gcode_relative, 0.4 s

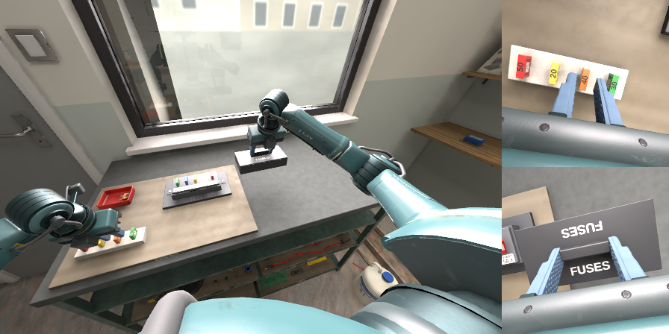R 572 -258 166, 37 -3 -93, -8 -100 0, 59. L 481 233 66, 32 -3 -95, -9 -100 0, 24. Base. Camera 109 -32 505, 72 -29 -62, -37 -93 0

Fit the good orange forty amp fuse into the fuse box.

T1 G91 G1 X0.0 Y0.0 Z0.0 A0.0 B0.0 C0.0 S49.2
T2 G91 G1 X4.0 Y0.1 Z-16.1
